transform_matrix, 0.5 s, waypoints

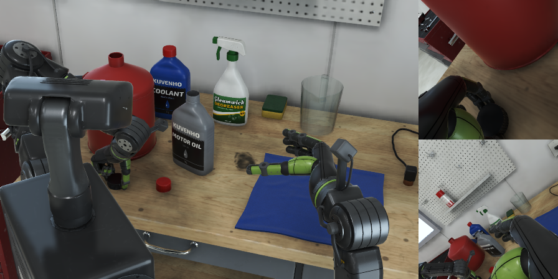R 346 -70 1282, -42 89 -18, 90 44 2, 96, tips 15 -12 123, 21 106 124, 4 106 125, -13 107 122, -28 104 102. L 250 448 915, 1 0 -100, 26 -96 0, 42, tips 15 -18 124, 24 -75 125, 6 -75 125, -10 -40 64, -21 -39 57. Camera -150 -725 1835, 42 73 -55, 87 -49 2
right matrix: -0.099 0.900 -0.424 0.346 0.154 0.435 0.887 -0.070 0.983 0.022 -0.182 1.282; gripper: 0.096; thumb: 0.015 -0.012 0.123; index: 0.021 0.106 0.124; middle: 0.004 0.106 0.125; ring: -0.013 0.107 0.122; little: -0.028 0.104 0.102
left matrix: 0.965 0.263 0.008 0.250 0.263 -0.965 0.004 0.448 0.009 -0.002 -1.000 0.915; gripper: 0.042; thumb: 0.015 -0.018 0.124; index: 0.024 -0.075 0.125; middle: 0.006 -0.075 0.125; ring: -0.010 -0.040 0.064; little: -0.021 -0.039 0.057

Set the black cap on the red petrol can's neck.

right matrix: -0.100 0.900 -0.424 0.347 0.154 0.435 0.887 -0.070 0.983 0.023 -0.182 1.282
left matrix: 0.954 0.298 0.029 0.251 0.297 -0.954 0.036 0.450 0.039 -0.026 -0.999 0.964; gripper: 0.028; thumb: 0.016 -0.032 0.122; index: 0.023 -0.065 0.124; middle: 0.006 -0.065 0.123; ring: -0.010 -0.040 0.059; little: -0.021 -0.039 0.054
